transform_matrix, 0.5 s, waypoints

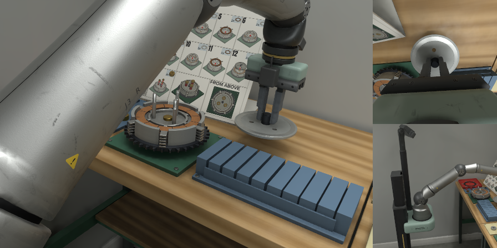R 718 7 70, 0 0 -100, -1 -100 0, 19. Camera 23 -224 372, 77 48 -43, 55 -83 7
matrix: 1.000 -0.007 -0.004 0.718 -0.007 -1.000 0.002 0.007 -0.004 -0.002 -1.000 0.070; gripper: 0.019

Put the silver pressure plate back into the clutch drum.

matrix: 1.000 -0.007 -0.004 0.672 -0.007 -1.000 0.002 0.074 -0.004 -0.002 -1.000 0.136; gripper: 0.000
